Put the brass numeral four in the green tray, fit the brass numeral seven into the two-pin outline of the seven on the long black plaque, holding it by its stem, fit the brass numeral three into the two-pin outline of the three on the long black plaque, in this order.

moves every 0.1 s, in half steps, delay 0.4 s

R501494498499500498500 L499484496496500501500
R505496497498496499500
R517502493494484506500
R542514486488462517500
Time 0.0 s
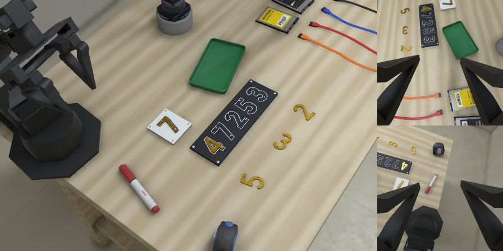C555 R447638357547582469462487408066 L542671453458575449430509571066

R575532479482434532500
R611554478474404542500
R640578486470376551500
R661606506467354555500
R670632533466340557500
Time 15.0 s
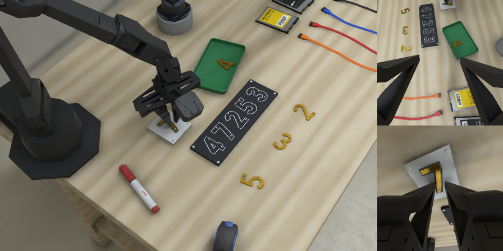C555 R477709394504600492585501553015 L542671453458575449430509571066

hold
hold
hold
hold
R506494502501500496500
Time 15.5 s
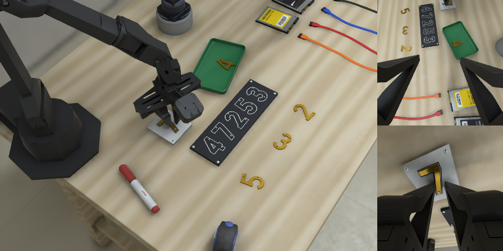C555 R477710394504600491585501553015 L542671453458575449430509571066

R510486503502500494500
R511476504
R513468504
R512472502503500497500
R510482501502500499500
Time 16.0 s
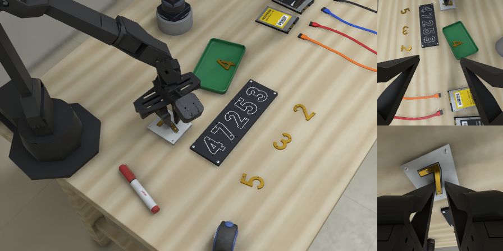C555 R477710394504600491585501553015 L542671453458575449430509571066

R507492498
R505496497501502498500
R504498499
R504498499501500498500
hold
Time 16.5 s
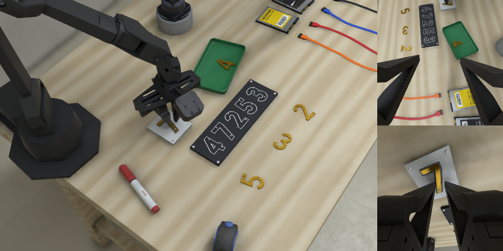C555 R476708395503600492585502553015 L542671453458575449430509571066

hold
hold
hold
hold
R503502497
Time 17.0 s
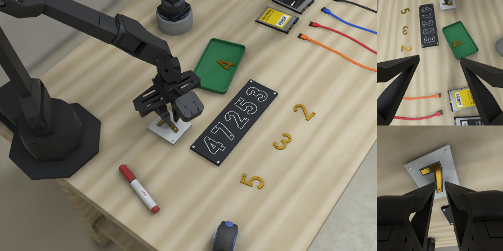C555 R476708394503600492585501553015 L542671453458575449430509571066

R504506495
R502508492
R502508494
R502508494
R501506496
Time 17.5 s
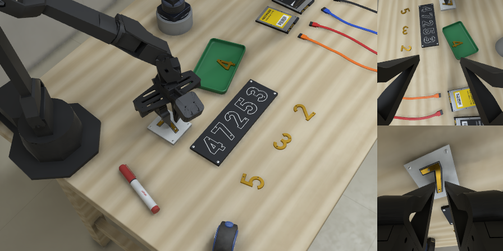C555 R477708394503600492585501553015 L542671453458575449430509571066

hold
hold
hold
hold
hold
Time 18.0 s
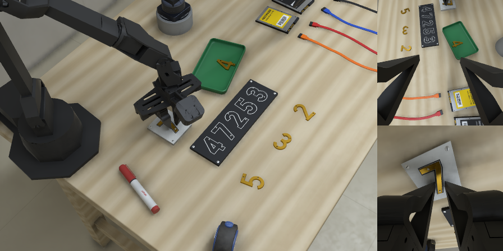C555 R477710394503600493585501553015 L542671453458575449430509571066

R501504498500500500485
R499506498
hold
R501506498
hold
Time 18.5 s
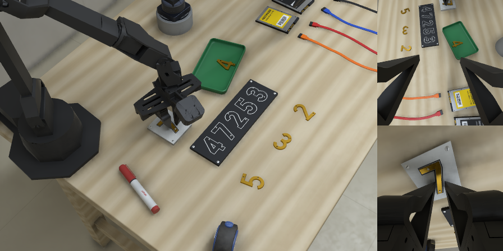C555 R477710394503600493585501553015 L542671453458575449430509571066

hold
hold
hold
R502502499501500498500
R506496500501500496500
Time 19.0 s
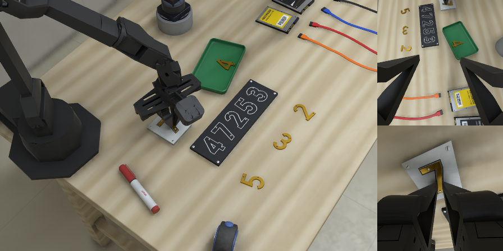C555 R477710394503600493585501553007 L542671453458575449430509571066

R508490500
R512486502502500494500
R512484502
R512482502
R511480504
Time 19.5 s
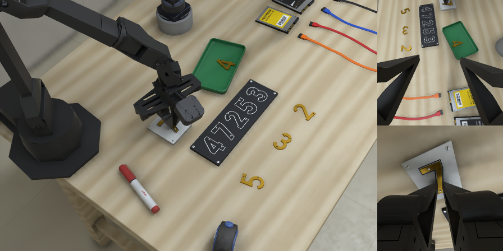C555 R477710394503600493585501553007 L542671453458575449430509571066

R513478504
R514476502
R514474502
R514472502
R514472502
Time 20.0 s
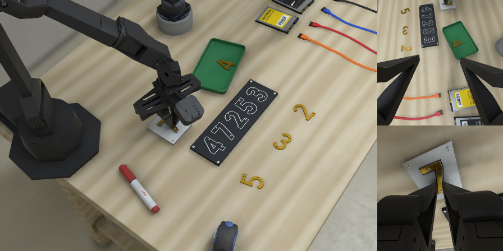C555 R476710394503600493585501553007 L542671453458575449430509571066

R512470502
R514468502
R514470502
hold
hold
